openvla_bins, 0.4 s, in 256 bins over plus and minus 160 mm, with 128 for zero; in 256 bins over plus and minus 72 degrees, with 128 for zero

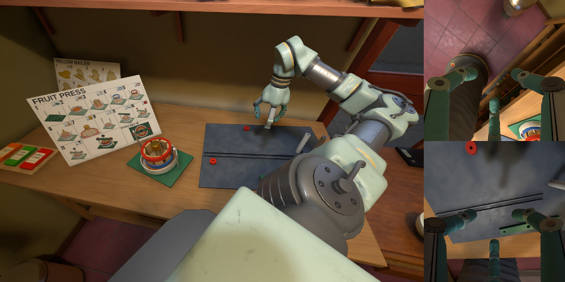R 217 -81 622, -2 70 72, 71 52 -48, 63, tips 0 -40 146, 34 20 146, -34 20 146. L -533 262 258, 0 69 72, -86 -37 35, 60, tips 0 38 147, 33 -19 147, -33 -19 146. Base. Head -49 46. Camera 587, 0 -69 -72

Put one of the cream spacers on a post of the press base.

213 132 127 128 125 124 114 128 128 128 128 128 128 128 128 128 128 128 128 128 128 128 108 128 128 128 128 128 128 128 128 128 128 128 128 128 128
